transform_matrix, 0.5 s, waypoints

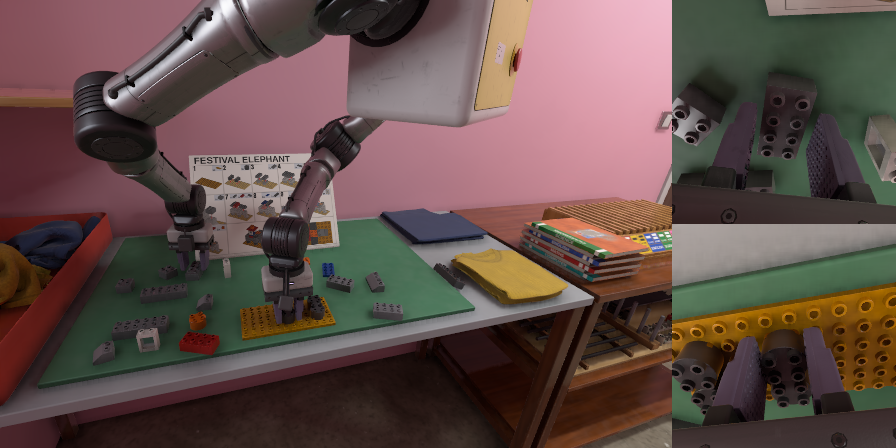R 203 149 40, 0 -1 -100, 62 78 -1, 30. L 522 147 45, 0 0 -100, -78 -62 0, 39. Base. Camera -194 586 486, 51 -77 -38, -83 -56 4
right matrix: -0.781 0.625 -0.004 0.203 0.625 0.781 -0.006 0.149 0.000 -0.007 -1.000 0.040; gripper: 0.030
left matrix: 0.625 -0.781 0.001 0.522 -0.781 -0.625 -0.004 0.147 0.004 0.002 -1.000 0.045; gripper: 0.039
base: 0.000 0.000 0.000

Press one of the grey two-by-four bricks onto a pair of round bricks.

right matrix: -0.775 0.632 -0.001 0.203 0.632 0.775 -0.003 0.150 -0.001 -0.003 -1.000 0.037; gripper: 0.000
left matrix: 0.625 -0.781 0.001 0.522 -0.781 -0.625 -0.004 0.148 0.004 0.001 -1.000 0.043; gripper: 0.000
